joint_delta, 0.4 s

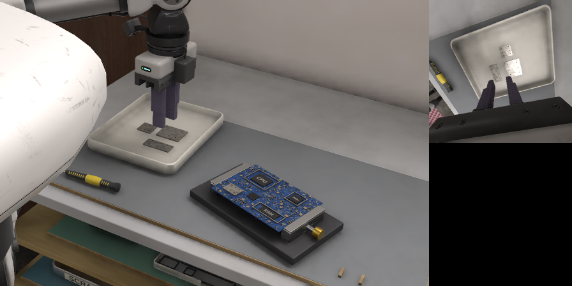R joints -56 104 77 103 73 99 45, 716 22 69, 0 0 -100, 100 -8 0, 25. Torso joints 546. Camera -69 -409 562, 79 34 -52, 43 -90 7

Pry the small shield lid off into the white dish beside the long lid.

R557523468583453491420500
